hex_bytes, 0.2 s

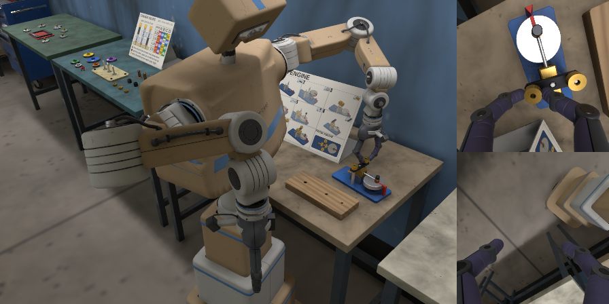R 11 637 543, 0 100 0, -1 0 100, 80, tips 0 -49 146, 0 48 147. L 437 833 1172, -1 100 -1, -94 -1 -34, 19, tips 0 18 146, 0 -17 146. Base. Camera 1794, -4 55 83, 100 7 0

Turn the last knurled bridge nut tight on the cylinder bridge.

8008008008008008005BF8008008008008008007FE80F7FE82780078EF6B80085F820800792831800800800
